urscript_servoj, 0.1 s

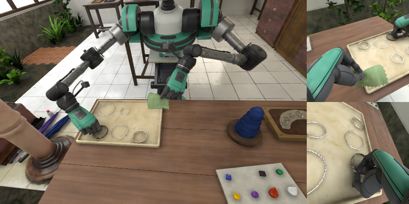R joints 68 47 -41 67 89 -76 -54, 628 -304 2, 0 -1 -100, 49 87 -1, 0, tips 18 38 106, 19 52 107, 6 44 64, -10 41 57, -21 40 52. L joints 69 42 -59 125 46 -70 79, 491 -11 88, -4 -50 -86, -100 7 0, 0, tips 15 -37 125, 17 -50 125, 6 -45 63, -10 -43 56, -22 -42 51. Torso joints 162. Base. Camera 951 39 515, -70 -14 -70, -11 99 -9
servoj([1.1799, 0.8147, -0.7151, 1.1747, 1.5512, -1.3346, -0.9446]) # right
rq_move(255) # right
set_thumb([0.018, 0.038, 0.106]) # right
set_index([0.019, 0.052, 0.107]) # right
set_middle([0.006, 0.044, 0.064]) # right
set_ring([-0.010, 0.041, 0.057]) # right
set_little([-0.021, 0.040, 0.052]) # right
servoj([1.2028, 0.7387, -1.0256, 2.1897, 0.8058, -1.2296, 1.3851]) # left
rq_move(255) # left
set_thumb([0.015, -0.037, 0.125]) # left
set_index([0.017, -0.050, 0.125]) # left
set_middle([0.006, -0.045, 0.063]) # left
set_ring([-0.010, -0.043, 0.056]) # left
set_little([-0.022, -0.042, 0.051]) # left
set_torso([0.162])
set_base([0.000, 0.000, 0.0000])

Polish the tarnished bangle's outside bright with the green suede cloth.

servoj([1.1864, 0.8155, -0.7145, 1.1779, 1.5494, -1.3419, -0.9387]) # right
set_thumb([0.019, 0.041, 0.104]) # right
set_index([0.020, 0.049, 0.106]) # right
set_middle([0.006, 0.045, 0.062]) # right
set_thumb([0.016, -0.053, 0.120]) # left
set_index([0.019, -0.037, 0.119]) # left
set_middle([0.006, -0.044, 0.063]) # left
set_little([-0.021, -0.042, 0.051]) # left
set_base([0.000, 0.000, 0.0001])
